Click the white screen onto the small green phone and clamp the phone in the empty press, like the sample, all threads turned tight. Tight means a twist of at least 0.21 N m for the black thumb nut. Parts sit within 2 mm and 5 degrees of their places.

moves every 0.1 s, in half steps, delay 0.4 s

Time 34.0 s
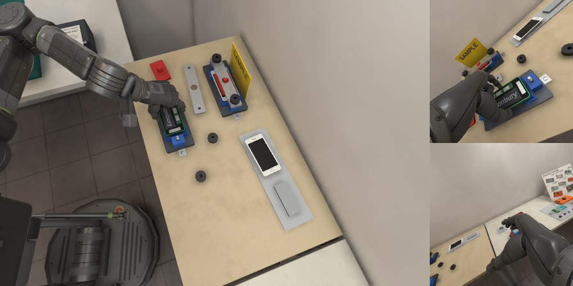C569 R468590187535560572592492461096t515488623i521606624m504606625r487607622l472604602e409607099 L471657334500600500406500467035t515486625i516417625m506455563r490457556l478459551e382616370

L498512499
L500512500
L500512500
L500508500
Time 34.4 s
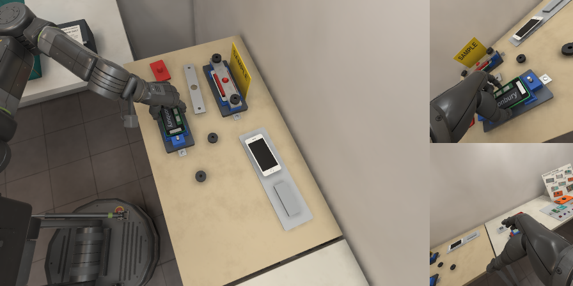C569 R468590187535560572592493461096t515488623i521606624m504606625r487607622l472604602e409607099 L471658334500600500406500467035t515486625i516417625m506455563r490457556l478459551e382616370

hold
L500498500
hold
hold
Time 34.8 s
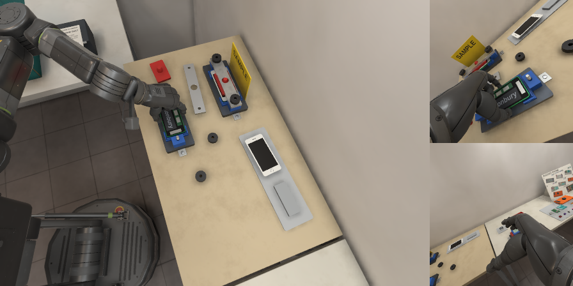C569 R468590187535560572592492461096t515488623i521606624m504606625r487607622l472604602e409607099 L471660334500600500406500467035t515487625i515417625m506455563r490457556l478459551e382616370

hold
hold
hold
Lt500494500i500506500
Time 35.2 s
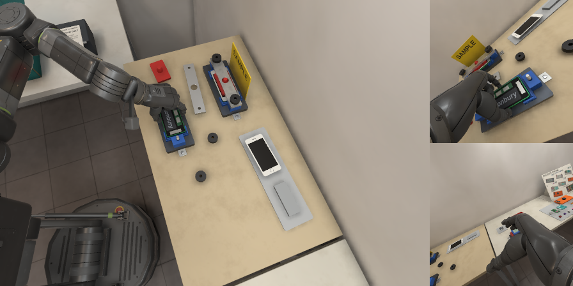C569 R468590187535560572592493461096t515488623i521606624m504606625r487607622l472604602e409607099 L471660334500600500406500467035t515487625i515417625m506455563r490457556l478459551e382616370

Lt500499500i499500500
Lt500501500i500499500
Lt500502500i500498500
Lt500502500
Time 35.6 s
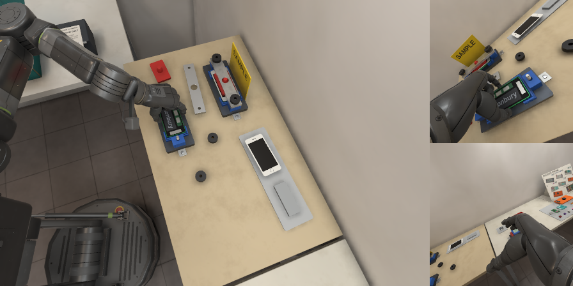C569 R468590187535560572592493461096t515488623i521606624m504606625r487607622l472604602e409607099 L471660334500600500406500467035t515487625i515417625m506455563r490457556l478459551e382616370

Lt500503500i500497500
Lt500507500i500495500m500501504r500502503l500500502
Li500496500m500502507r500501503l500501503
Lm500502508r500502507l501502506
Lm500500506r500501504l500501503
L500490500m500499504
